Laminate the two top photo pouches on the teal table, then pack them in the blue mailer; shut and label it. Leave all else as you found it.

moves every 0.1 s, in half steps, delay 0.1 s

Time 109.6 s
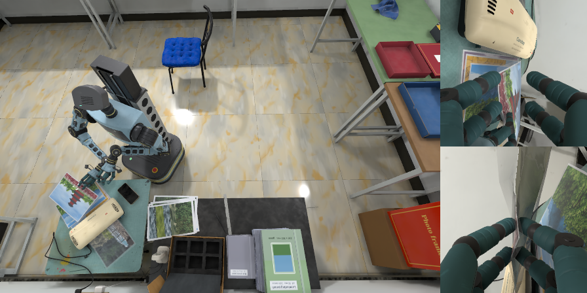C565 R263842337445495417475596511000t518496632i519510632m481508632r481494632e244815433 L308825341460547421479412458025t519521631i519479631m481480631r481521631e398830402

R504514499502500499500
R506516498
R507516496502502499500
R508518494503502498500
R508518494503504498500
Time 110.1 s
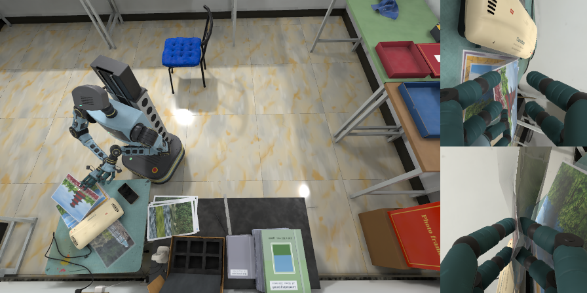C565 R264846337445496417476596512000t518496632i519510632m481508632r481494632e246817432 L308825341460547421479412458025t519521631i519479631m481480631r481521631e398830402

R509518496
R509516496503502498500
R508516494503502498500
R507512496503502498500
R505510497
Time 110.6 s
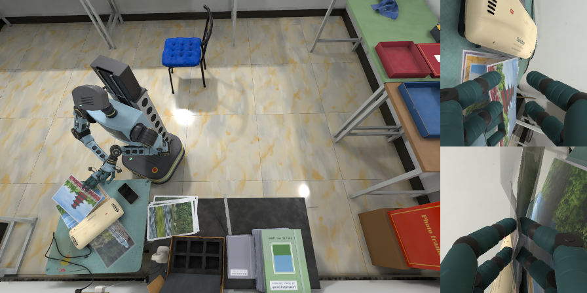C565 R265850336443499418478596515000t518496632i519510632m481508632r481494632e249818430 L308825341460547421479412458025t519521631i519479631m481480631r481521631e398830402

hold
R503502501
hold
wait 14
R502500499
R503500498501502502500 L502496499
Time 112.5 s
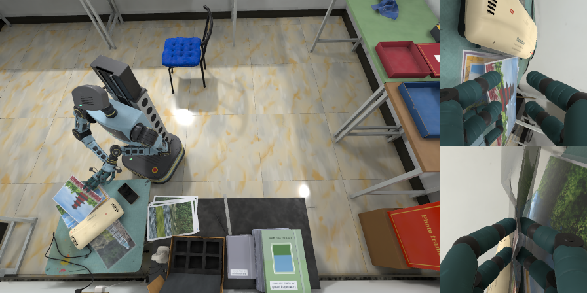C565 R266851335442500418478596516000t518496632i519510632m481508632r481494632e249819430 L308825341460547421479412458025t519521631i519479631m481480631r481521631e398830402

R508502494501504502500 L503494498502500499500
R512504492 L505492497
R515504490502506499500 L505492497e496502491
R516504492502506499500 L505490497502500499500e498504482
R519504492502508499500 L505490497e498504475
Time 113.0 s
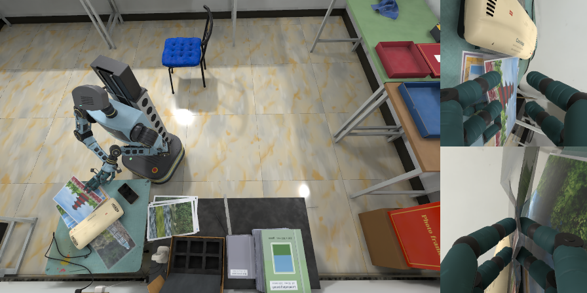C565 R268852333439501420479596517000t518496632i519510632m481508632r481494632e252821428 L309824340461548422478412457025t519521631i519479631m481480631r481521631e397830401

R519502492502508499500 L505490497502500499500e498504475
R520500494503508498500 L505492497503500501500e497502481
R520500494503508498500 L505492497504500499500
R520500494503510501500 L503492498
R522500493503510501500 L502494499
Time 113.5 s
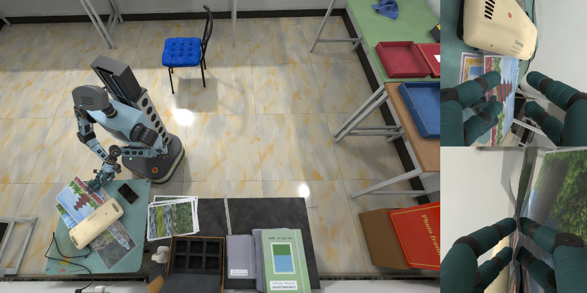C565 R271852332435503424481596520000t518496632i519510632m481508632r481494632e258823425 L309822339461550423478413455025t519521631i519479631m481480631r481521631e397831397

R522498493503510501500 L502496499
R522498493503510501500
R523498492500508500500
R523498492501508502500
R522498493501508502500
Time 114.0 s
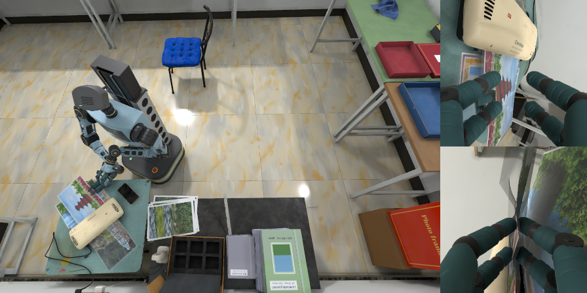C565 R276852331430503429482596522000t518496632i519510632m481508632r481494632e264825421 L309822339461550423478413455025t519521631i519479631m481480631r481521631e396831397

R521496491501510502500
R516498494
R511498495500506500500
R506498498
hold
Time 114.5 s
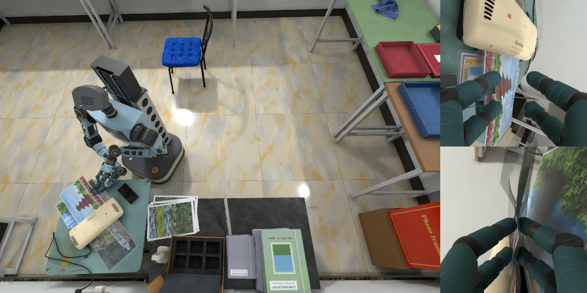C565 R279852329427503432482596523000t518496632i519510632m481508632r481494632e269825418 L309822339461550423478413455025t519521631i519479631m481480631r481521631e396831397

hold
hold
hold
hold
hold
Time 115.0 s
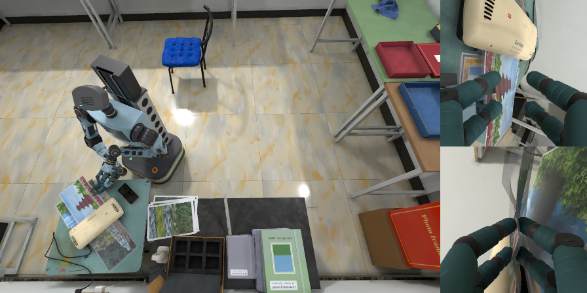C565 R279852329426503432482596523000t518496632i519510632m481508632r481494632e269825418 L309822339461550423478413455025t519521631i519479631m481480631r481521631e396831397

hold
hold
hold
hold
hold
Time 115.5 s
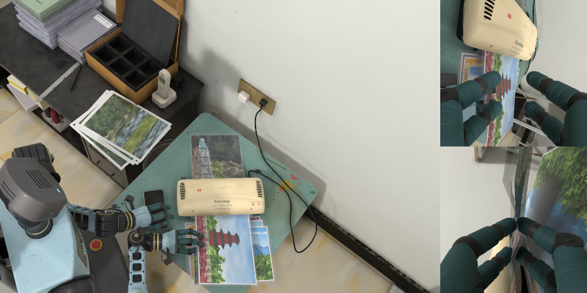C559 R515882380600503504498596471000t518496632i519510632m481508632r481494632e464855306 L485852393580550534546413520025t519521631i519479631m481480631r481521631e381861405

hold
hold
hold
hold
hold
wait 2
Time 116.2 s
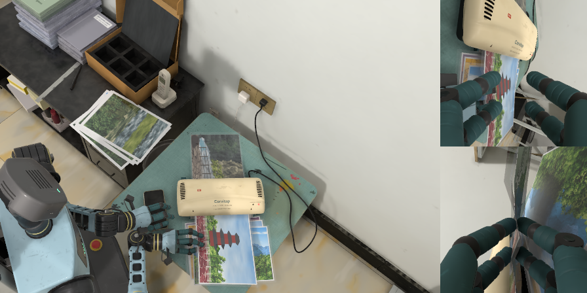C559 R515882380600503504498596471000t518496632i519510632m481508632r481494632e464855306 L485852393580550534546413520025t519521631i519479631m481480631r481521631e381861405

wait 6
L502500513500502500500
L507504533500506500500
L517508565500514500500
L524512590500522500500
L530514613501526498500
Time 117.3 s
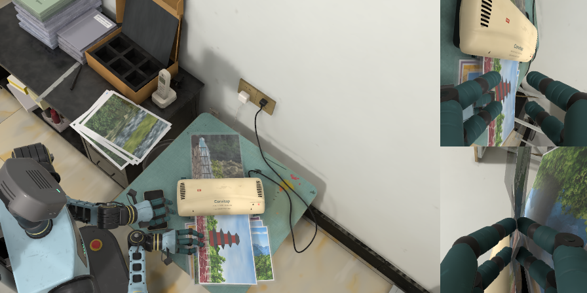C559 R515882380600503504498596471000t518496632i519510632m481508632r481494632e464855306 L487854401582550528548414517025t519521631i519479631m481480631r481521631e380861413

L531516623501528498500
L528518627500526500500e483462639
L519522628499524502500e477444645
L505532626501520504500
L491544624501516504500
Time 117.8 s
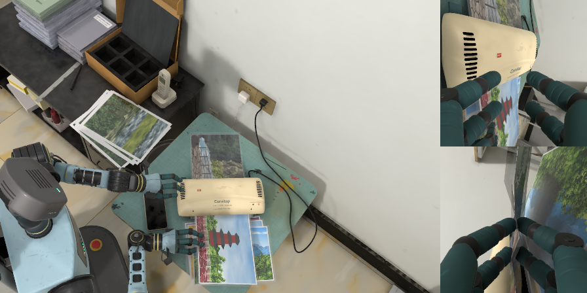C559 R515882381600503504498596471000t518496632i519510632m481508632r481494632e464855306 L493860429585551512551414507025t519521631i519479631m481480631r481521631e376853440

L480552621500512506500e452414609
L474558617498508508500e457410598
L473558615498508508500e466412582
L473556607500506508500e478416571
L477544587500506506500e489424559
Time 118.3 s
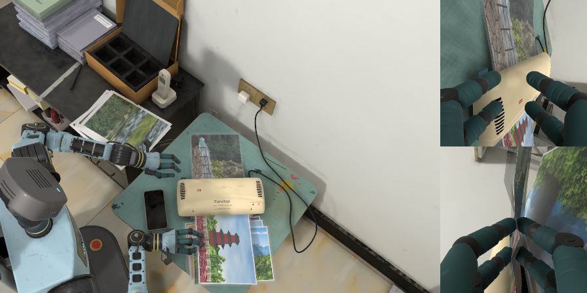C559 R515882381600503504498596471000t518496632i519510632m481508632r481494632e464855306 L488871450583555506555417505025t519521631i519479631m481480631r481521631e367835459

L484532564501504504500e496442543
L489518537
hold
hold
hold
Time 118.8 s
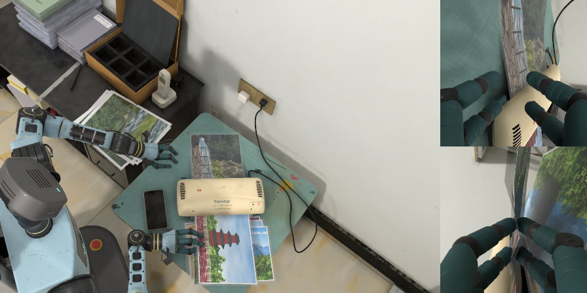C559 R515882381600503504498596471000t518496632i519510632m481508632r481494632e464855306 L486875459582557504557418503025t519521631i519479631m481480631r481521631e367828465

hold
hold
hold
L501498496
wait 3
L504502499499498502500
L511508499499494504500
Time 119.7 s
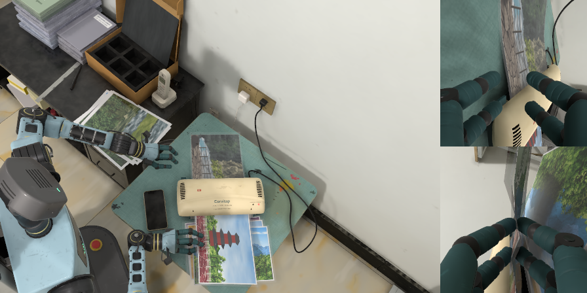C559 R515882381600503504498596471000t518496632i519510632m481508632r481494632e464855306 L486875459582557504557418503025t519521631i519479631m481480631r481521631e367828465

L523520498500488508500
L534528499499482510500
L540536497499480512500
L545538496499478512500
L545538496499478512500
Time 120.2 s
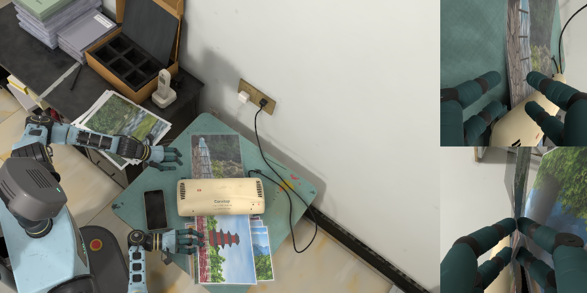C559 R515882381600503504498596471000t518496632i519510632m481508632r481494632e464855306 L492881459578562512561422510025t519521631i519479631m481480631r481521631e375838459

L543534496499478512500
L534528497499482510500
L526520497500486508500
L515510498
L507504498
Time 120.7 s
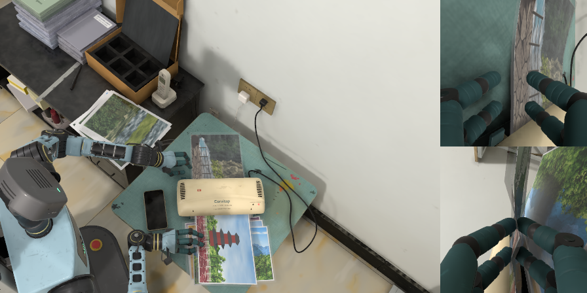C559 R515882381600503504498596471000t518496632i519510632m481508632r481494632e464855306 L500888459571568520565426519025t519521631i519479631m481480631r481521631e385845453

hold
hold
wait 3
L499498502
hold
hold
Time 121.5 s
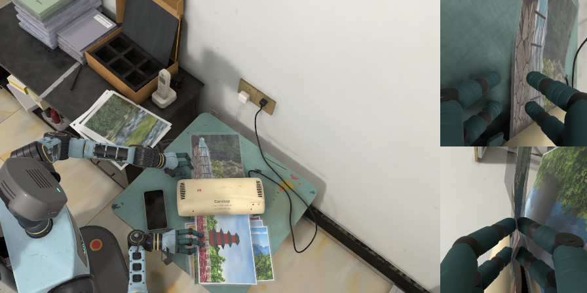C559 R515882381600503504498596471000t518496632i519510632m481508632r481494632e464855306 L500888459570568521565427520025t519521631i519479631m481480631r481521631e386846453

L498498499
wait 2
L505500497500498500500
L510504495500496500500
L517506492500494500500
L521508492500494500500
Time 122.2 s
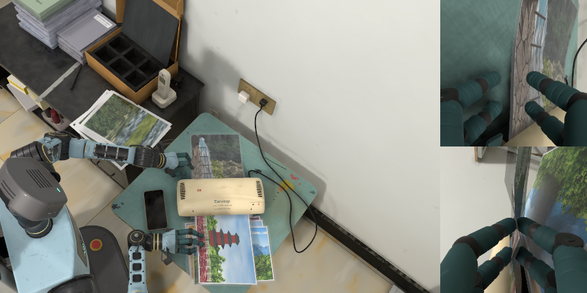C559 R515882381600503504498596471000t518496632i519510632m481508632r481494632e464855306 L501888459570568522565427521025t519521631i519479631m481480631r481521631e387846452

L523506492
L524502495e526512483
L521500498496498499500
L518498501492500498500
L513496506483500493500
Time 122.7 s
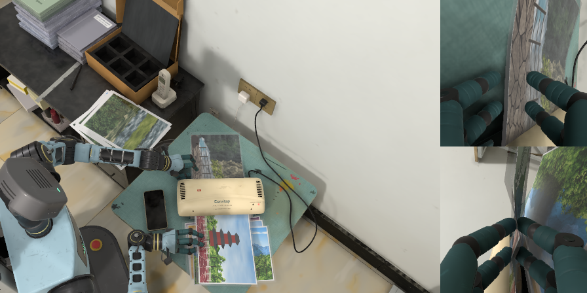C559 R515882381600503504498596471000t518496632i519510632m481508632r481494632e464855306 L506890458569568523564427523025t519521631i519479631m481480631r481521631e392848449

L508494509474502490500
L505494510468504489500
L507494510468506489500
L514492510476512489500
L521492508486518490500
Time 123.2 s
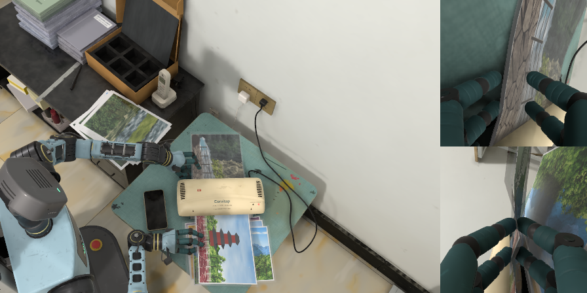C559 R515882381600503504498596471000t518496632i519510632m481508632r481494632e464855306 L508889459574567508560429535024t519521631i519480631m481479631r481521631e391845453

L527492506496522493500e522464538
L530492504502524494500e530458540
L526494505504522495500e529458537
L520494504502518494500e523466528
hold
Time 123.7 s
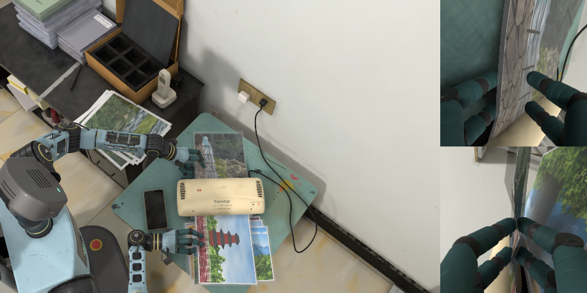C559 R515882381600503504498596471000t518496632i519510632m481508632r481494632e464855306 L514888460578563495562426528024t519521631i519480631m481479631r481521631e396838460

L504496501501506498500
hold
L500498500
hold
hold
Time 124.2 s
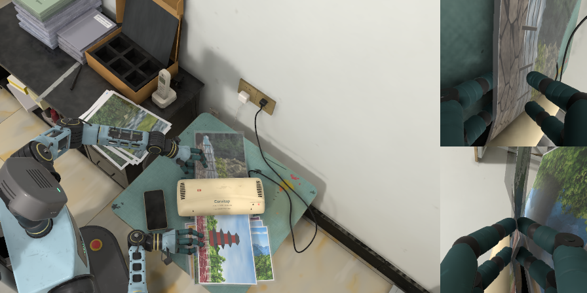C559 R515882381600503504498596471000t518496632i519510632m481508632r481494632e464855306 L515888460578562492562426526024t519521631i519480631m481479631r481521631e397837461

hold
L499498498502500499500t500495500i500505500m500505500r500496500
L499498498505500497500e501496504
L500498500507500496500t500495500i500505500m500505500r500496500e499494504
L500498500510500495500t500495500i500505500m500505500r500496500
L500500500512500493500t500495500i500505500m500505500r500496500e498498501
L498500499513500491500t500495500i500505500m500505500r500496500
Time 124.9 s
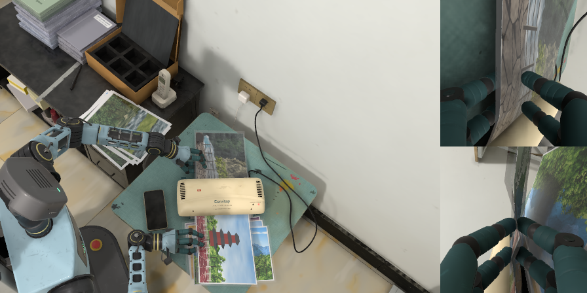C559 R515882381600503504498596471000t518496632i519510632m481508632r481494632e464855306 L515888460579561495560423522011t519513631i519486631m481485631r481516631e397836462

L500500500513500491500t500495500i500505500m500505500r500496500e496500501
L498500499512500493500t500495500i500505500m500505500r500496500
L500500500512500493500t500495500i500505500m500505500r500496500e498500499
Lt500494500i500506500m500505500r500496501
L500498500506500495500t500493499i500507499m500506500r500496500
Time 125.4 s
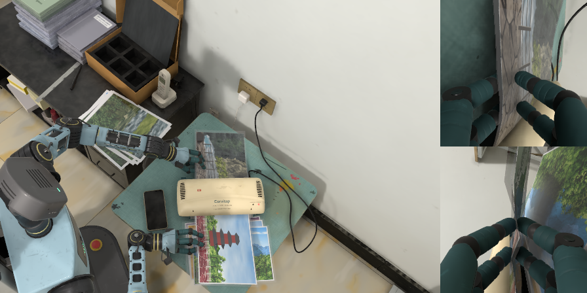C559 R515882381600503504498596471000t518496632i519510632m481508632r481494632e464855306 L515888461583556500556418515001t519508632i519490632m481491632r481510631e396836462

L499498502t500497499i500503499m500507499r500495500e503494505
L499498510505500497500m500503498r500494499e502490509
L498496522507498496500m500503498r500493499e501486513
L494496536510498493500r500493499e497486512
L494496544511498491500r500493499
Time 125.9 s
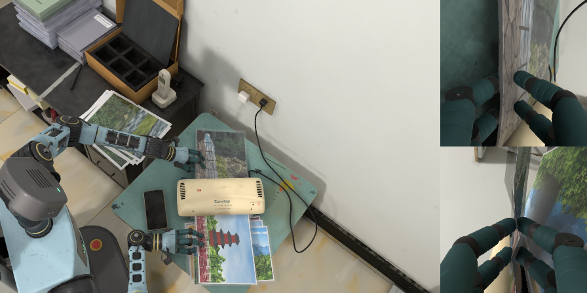C559 R515882381600503504498596471000t518496632i519510632m481508632r481494632e464855306 L515888463584554503553416512001t519507633i519490633m481489633r481507632e395835463

L491496552513500489500t500488494i500517491m500518491r500485492
L491494554514500487500t500479488i500530482m500532481r500473482
L488490555517502486500t500473483i500539472m500541471r500464472
L484484554519504485500
L481474551520506481500
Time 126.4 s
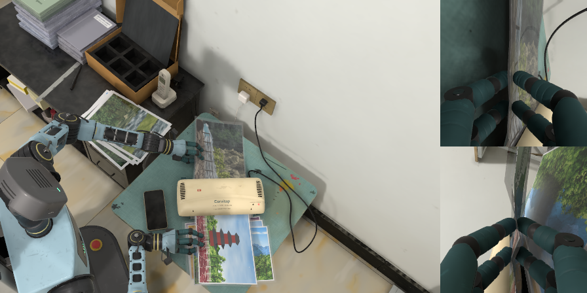C559 R515882381600503504498596471000t518496632i519510632m481508632r481494632e464855306 L513887474588546507546411503000t519507632i519491632m481490633r481506632e393833465

L477466543517508478500
L473450530511508476500
L471436514506510473500
L468426501502512471500
L468422495498512470500
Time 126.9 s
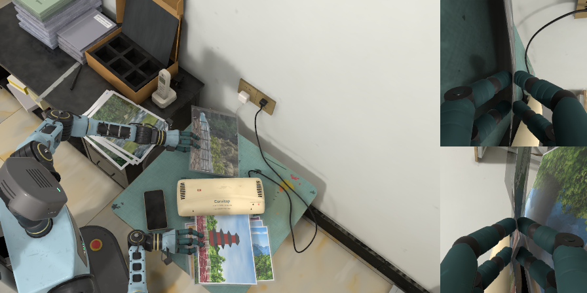C559 R515882381600503504498596471000t518496632i519510632m481508632r481494632e464855306 L508877481595531505531405493000t519507632i519491632m481490633r481506632e385831466

L469420493498512470500t500473482
L471422494498512470500
L475434493499510475500
L481450494497508480500
L489468495
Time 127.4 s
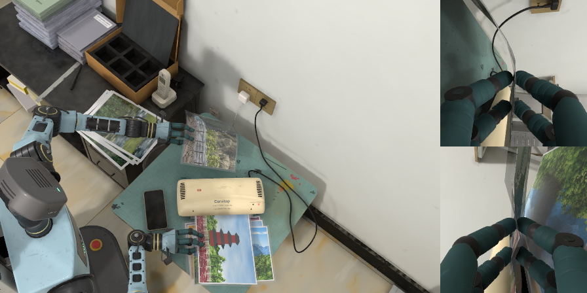C559 R515882381600503504498596471000t518496632i519510632m481508632r481494632e464855306 L502862480599512498512401492000t519507632i519491632m481490633r481506632e377828467

hold
hold
hold
L498498499
hold
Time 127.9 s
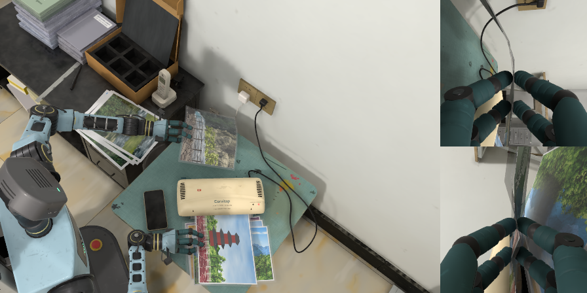C559 R515882381600503504498596471000t518496632i519510632m481508632r481494632e464855306 L501859480600509496509401493000t519507632i519491632m481490633r481506632e376828468

hold
hold
hold
hold
hold
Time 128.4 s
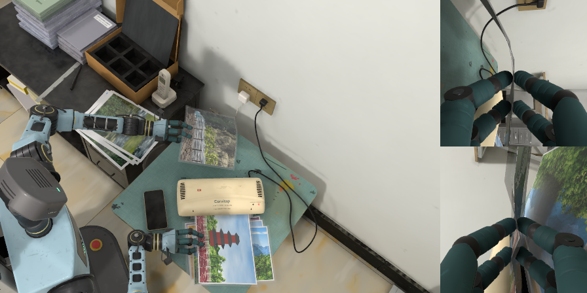C559 R515882381600503504498596471000t518496632i519510632m481508632r481494632e464855306 L501859480600509496509401493000t519507632i519491632m481490633r481506632e376827468

hold
hold
hold
hold
hold
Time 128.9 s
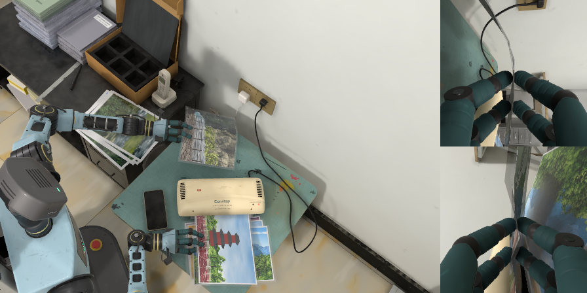C559 R515882381600503504498596471000t518496632i519510632m481508632r481494632e464855306 L501859480600509496509401493000t519507632i519491632m481490633r481506632e376827468

R499500502
R499500504
R498500508
R499500510
R498500514501500502500
R499500516
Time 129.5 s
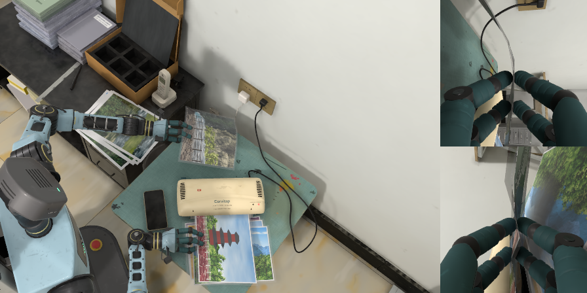C559 R514882382600503504498596471000t518496632i519510632m481508632r481494632e464855308 L501859480600509496509401493000t519507632i519491632m481490633r481506632e376827468

R497500516
R497500516501500502500
R497500516
R500500515
R498500514502500501500
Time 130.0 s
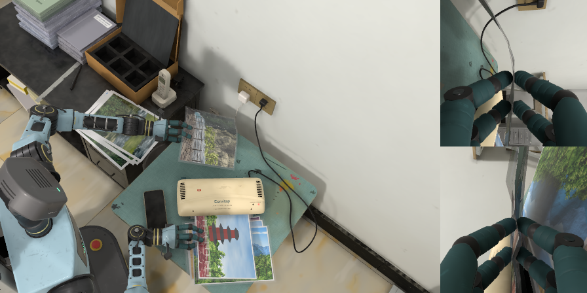C559 R514883386600505504497596471000t518496632i519510632m481508632r481494632e463855312 L501859480600509496509401493000t519507632i519491632m481490633r481506632e376827468

R499500510
R500500508
R498500506
R498498506
hold
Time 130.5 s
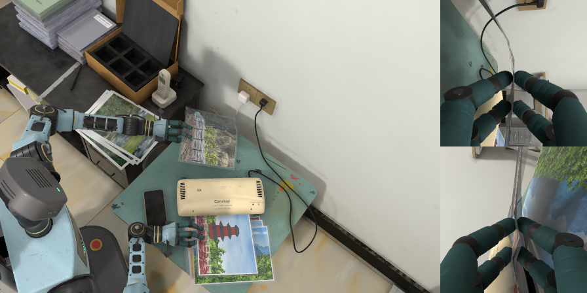C559 R514883388600505504497596472000t518496632i519510632m481508633r481494632e463855314 L501859480600509496509401493000t519507632i519491632m481490633r481506632e376827468

R499498504499500502500
R499500504
R499500504
R499500504502500501500
R499498504
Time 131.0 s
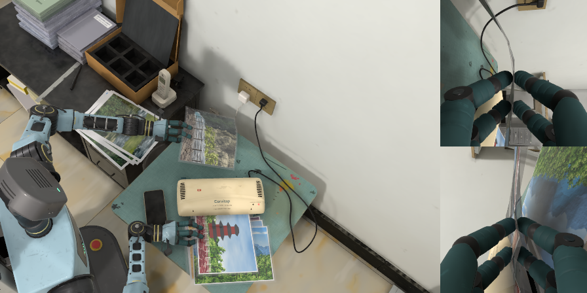C559 R514883388600505503496596472000t518496632i519510632m481508633r481494632e462855314 L501859480600509496509401493000t519507632i519491632m481490633r481506632e376827468

R499498504
R498498506
hold
R498498506
R498498506
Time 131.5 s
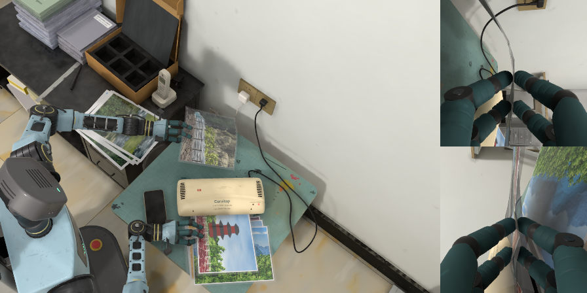C559 R514883389600505503496596472000t518496632i519510632m481508633r481494632e462855315 L501859480600509496509401493000t519507632i519491632m481490633r481506632e376827468

R498498506501498502500
R498500506
R498500506
R498500508
hold
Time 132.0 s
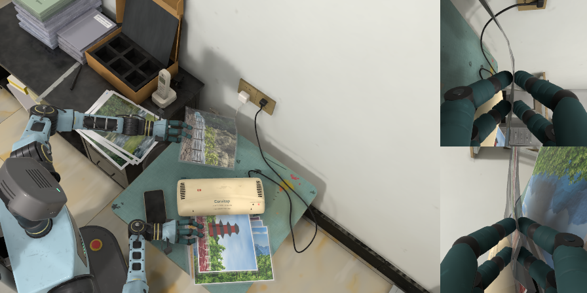C559 R514883389600506503495596472000t518496632i519510632m481508632r481494632e462855316 L501859480600509496509401493000t519507632i519491632m481490633r481506632e376827468

R500500508
R500500508
hold
R498498508
hold
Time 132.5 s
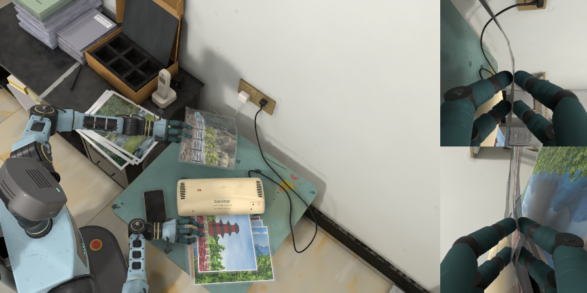C559 R514883390600506503495596472000t518496632i519510632m481508632r481494632e462855316 L501859480600509496509401493000t519507632i519491632m481490633r481506632e376827468

R499500510
hold
R499500510501498502500
hold
hold
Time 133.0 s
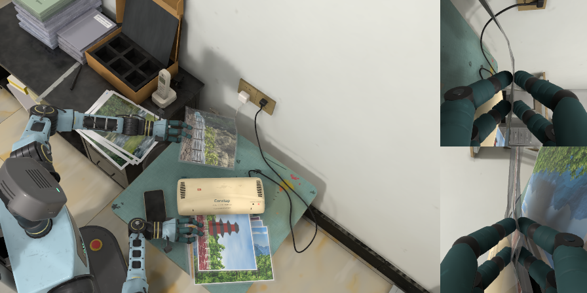C559 R514883391600507503494596472000t518496632i519510632m481508632r481494632e462855317 L501859480600509496509401493000t519507632i519491632m481490633r481506632e376827468

R499500510
hold
R499498510
hold
R500500508502500501500
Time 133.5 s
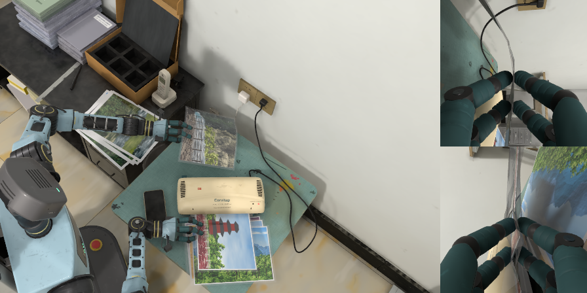C559 R514883392600507503494596472000t518496632i519510632m481508632r481494632e462854318 L501859480600509496509401493000t519507632i519491632m481490633r481506632e376827468

hold
R500500506
R500500506501498502500
R500500508
hold
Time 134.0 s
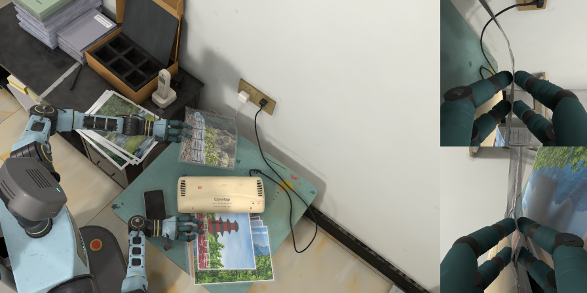C559 R514883393600507502494596473000t518496632i519510632m481508632r481494632e461854319 L501859480600509496509401493000t519507632i519491632m481490633r481506632e376827468

hold
R500498506
R500498508
hold
R500500508
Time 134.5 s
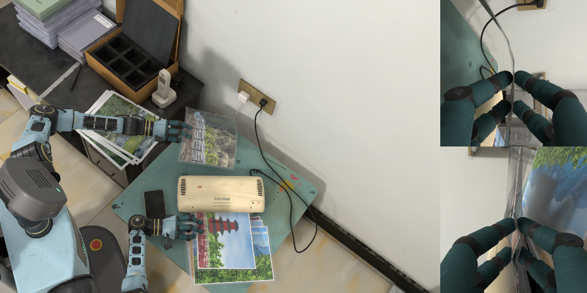C559 R514883394600508502493596473000t518496632i519510632m481508632r481494632e461854320 L501859480600509496509401493000t519507632i519491632m481490633r481506632e376827468

hold
hold
hold
R499498502502500501500
hold
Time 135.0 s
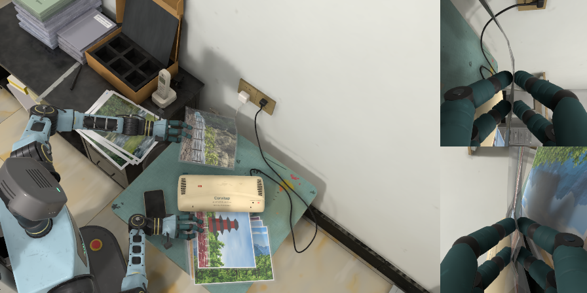C559 R514883394600508502493596473000t518496632i519510632m481508632r481494632e461854320 L501859480600509496509401493000t519507632i519491632m481490633r481506632e376827468

R501498498500500500500
hold
hold
R498500499
R500498500500500500500
